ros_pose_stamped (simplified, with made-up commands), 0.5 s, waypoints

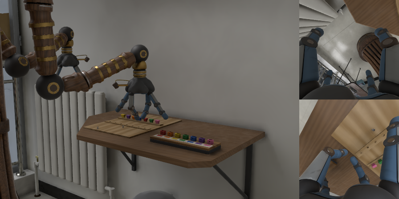R 444 -463 84, 0 -1 -100, 98 -18 0, 18, tips 0 -20 178, 141 0 162, 0 18 178, -143 0 161. L 591 85 175, 0 0 -100, 0 -100 0, 195, tips 0 110 179, 110 0 179, 0 -110 179, -110 0 179. Camera -939 -1261 432, 87 47 -17, 48 -88 0
right_pose: {position: {x: 0.4444, y: -0.4634, z: 0.0840}, orientation: {x: 0.767, y: 0.642, z: -0.002, w: 0.003}}
right_gripper: {position: 0.0181}
right_thumb: {thumb_x: 0.0000, thumb_y: -0.0197, thumb_z: 0.1779}
right_index: {index_x: 0.1407, index_y: 0.0000, index_z: 0.1623}
right_middle: {middle_x: 0.0000, middle_y: 0.0180, middle_z: 0.1779}
right_ring: {ring_x: -0.1426, ring_y: 0.0000, ring_z: 0.1607}
left_pose: {position: {x: 0.5915, y: 0.0847, z: 0.1748}, orientation: {x: -1.000, y: 0.000, z: 0.001, w: 0.001}}
left_gripper: {position: 0.1954}
left_thumb: {thumb_x: 0.0000, thumb_y: 0.1098, thumb_z: 0.1788}
left_index: {index_x: 0.1097, index_y: 0.0001, index_z: 0.1788}
left_middle: {middle_x: 0.0000, middle_y: -0.1098, middle_z: 0.1788}
left_ring: {ring_x: -0.1098, ring_y: 0.0000, ring_z: 0.1788}

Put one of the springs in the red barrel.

right_pose: {position: {x: 0.4749, y: -0.3520, z: 0.0705}, orientation: {x: 0.766, y: 0.643, z: 0.000, w: 0.001}}
right_gripper: {position: 0.0169}
right_thumb: {thumb_x: 0.0000, thumb_y: -0.0183, thumb_z: 0.1777}
right_index: {index_x: 0.1417, index_y: 0.0000, index_z: 0.1613}
right_middle: {middle_x: 0.0000, middle_y: 0.0175, middle_z: 0.1775}
right_ring: {ring_x: -0.1398, ring_y: 0.0000, ring_z: 0.1632}
left_pose: {position: {x: 0.5915, y: 0.0848, z: 0.1748}, orientation: {x: -1.000, y: 0.000, z: 0.001, w: 0.001}}
